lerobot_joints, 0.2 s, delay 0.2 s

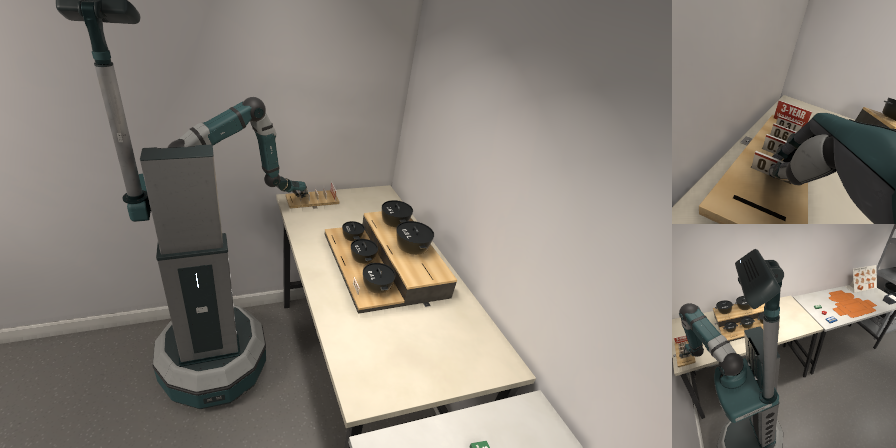R joints 69 61 112 -47 33, 291 -525 46, 43 -21 -88, -9 -98 19, 1, tips 16 38 125, 21 53 126, 4 53 126. Torso joints 753. Base. Camera -1507 -123 1151, 78 -26 -57, -27 -96 7
{"j1.pos": 69.3, "j2.pos": 61.0, "j3.pos": 112.0, "j4.pos": -47.0, "j5.pos": 32.6, "grip.pos": 1, "thumb_x.pos": 15.6, "thumb_y.pos": 37.8, "thumb_z.pos": 125.3, "index_x.pos": 21.1, "index_y.pos": 53.2, "index_z.pos": 126.2, "middle_x.pos": 4.5, "middle_y.pos": 53.5, "middle_z.pos": 126.3, "t1.pos": 753.3, "forward.pos": 0.0, "left.pos": 0.0, "turn_left.pos": 0.0}

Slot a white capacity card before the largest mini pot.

{"j1.pos": 69.4, "j2.pos": 56.7, "j3.pos": 114.0, "j4.pos": -44.7, "j5.pos": 32.5, "grip.pos": 0, "thumb_x.pos": 16.5, "thumb_y.pos": 49.8, "thumb_z.pos": 120.3, "index_x.pos": 20.1, "index_y.pos": 45.0, "index_z.pos": 122.1, "middle_x.pos": 4.5, "middle_y.pos": 52.3, "middle_z.pos": 123.2, "t1.pos": 753.3, "forward.pos": 0.3, "left.pos": 0.0, "turn_left.pos": 0.0}
